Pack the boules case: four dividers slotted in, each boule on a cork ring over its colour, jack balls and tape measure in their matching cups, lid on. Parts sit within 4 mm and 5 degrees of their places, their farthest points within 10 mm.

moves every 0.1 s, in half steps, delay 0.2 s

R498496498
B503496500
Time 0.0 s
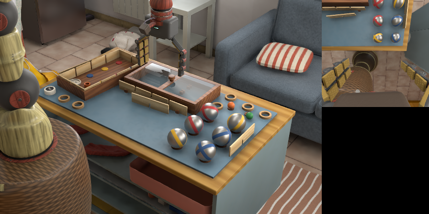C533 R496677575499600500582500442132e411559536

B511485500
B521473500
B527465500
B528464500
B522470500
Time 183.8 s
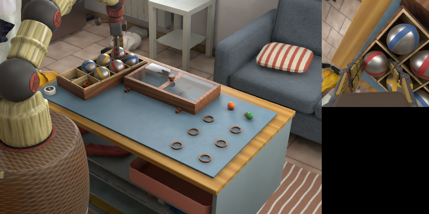C533 R444745743499599517502517401069e419630639

R499496496
hold
hold
R499476494
R499454492
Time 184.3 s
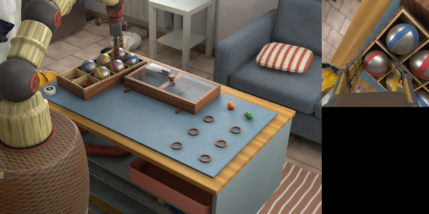C533 R444745743499599517502517401075e419631639

R499422492
R506406487500498500468
R533422468500488498500
R564460443497478496500
R582490432495474497500
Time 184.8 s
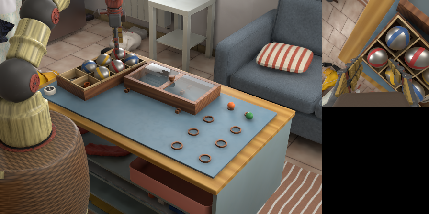C533 R444734742500599517503517401075e418622636

R588500429495474497500
R586504429495474495500
R583504428497474494500
R583504428497474494500
R585504427497472496500
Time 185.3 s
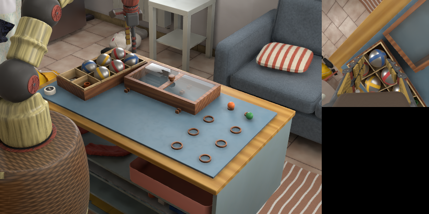C533 R462727727499599515523515404061e428613627

R585506427495472497500
R585506427495474497500
R586504429497474494500
R585504427497474494500
R583504426495474497500
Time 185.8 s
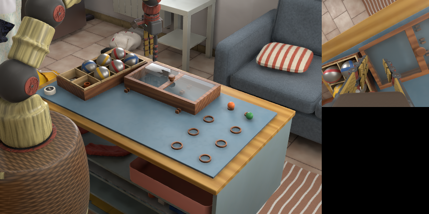C533 R484730708499599512547511413043e439610618

R585504427495474497500
R586506429497474496500
R586506429497474496500
R583506428497474496500
R583504428495472497500
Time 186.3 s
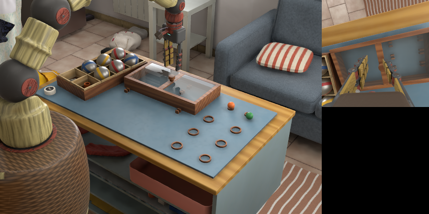C533 R509732688499600509570507428043e451611610

R583504428495472497500
R584504430497474496500
R584504430497474496500
R584504430497474496500
R582506430496474499500
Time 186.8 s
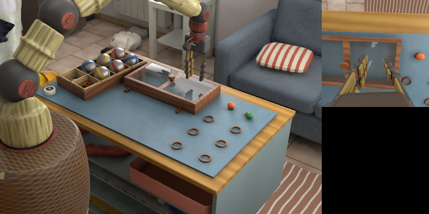C533 R532734669499600506585504448043e463615602

R582506430496474499500
R582504430497474496500
R580504430497474496500
R580502430497472496500
R580508430496472499500
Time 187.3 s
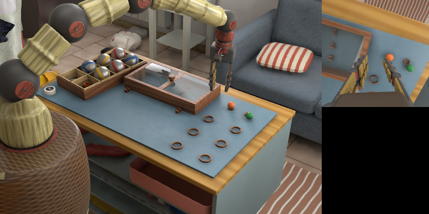C533 R555737650498600504596503471043e475623594

R580516432496474499500
R573526437497476496500
R549532455497480496500
R524532474498486498500
R505520491500492498500
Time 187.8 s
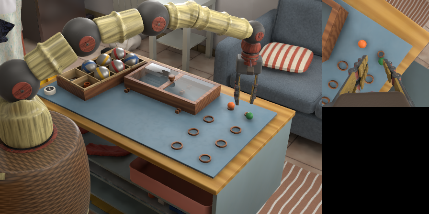C533 R577741632498600501600502495043e488639587

hold
hold
hold
R496514499
R496530499
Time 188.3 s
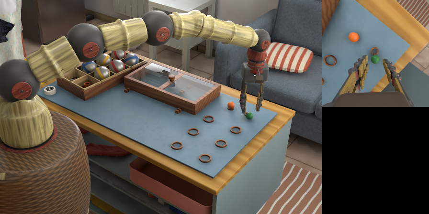C533 R581746629499600500600501503043e490645585

R496536499498500500500
R498524500500500498480
R494512499
R493502497
R493496497500500500500
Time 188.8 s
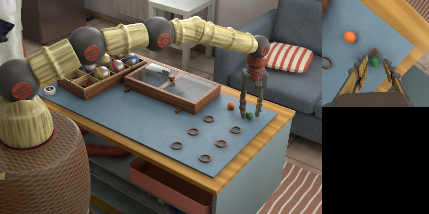C533 R581753629499600500600501502043e491650586

R496498499
hold
R496498499500500500492
hold
hold
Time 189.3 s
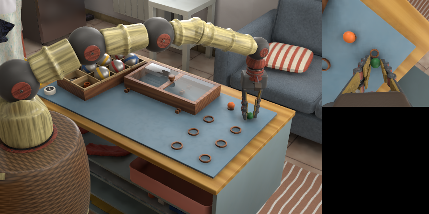C533 R581754629499600500600501502027e491651586

R496476499500500500504
R492452499500502500500
R472426505500512500500
R443422511500522500500
R414434520500526500500
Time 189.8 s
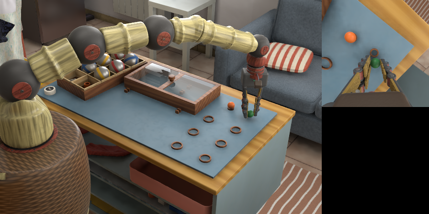C533 R581750629499600500600501502026e490647586

R397458527500528502500
R391480528498528502500
R391490530498528502500
R389494530500528502500
R389494528500528502500
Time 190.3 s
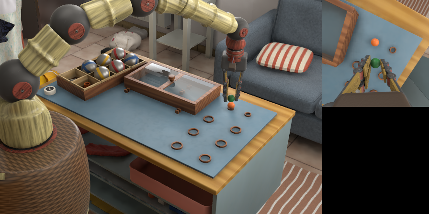C533 R559737635500600500598500478027e477620588

R387494527500528502500
R387496529500528502500
R389496528500528502500
R389496528500528502500
R389496528500528502500
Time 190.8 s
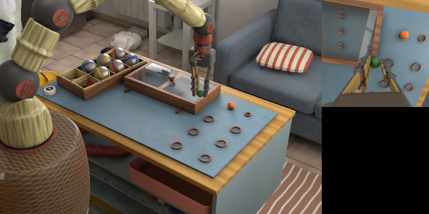C533 R530736643500600500589500454027e461605591

R389494528500528500500
R389496528500528500500
R391496528500528502500
R391496528500528502500
R391496528500528502500
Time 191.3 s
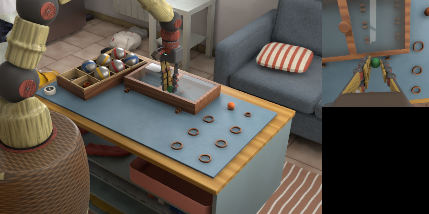C533 R501736651501600500573499432027e446596595

R391496526500528502500
R391496526500528502500
R391494528502528502500
R391496528500528502500
R393496528500528502500
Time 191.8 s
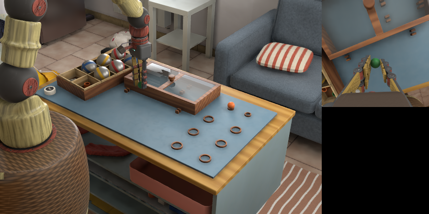C533 R472736659501600499553499415027e431590598

R393496526500528502500
R393494528502528502500
R391494528502528502500
R391496526500528502500
R395498525501528504500
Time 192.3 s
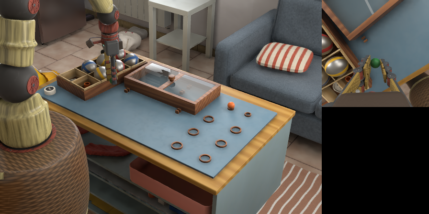C533 R442735667501600499529499404027e416588601

R409502523501526504500
R428506518500520502500
R457510511502512502500
R482510503502508502500
R497506496
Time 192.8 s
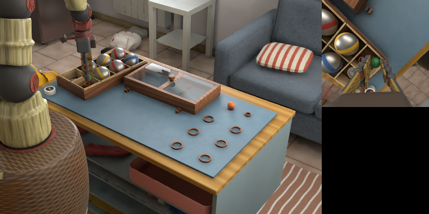C533 R417736674501600499506499400027e404588606

hold
R502496498
hold
hold
hold
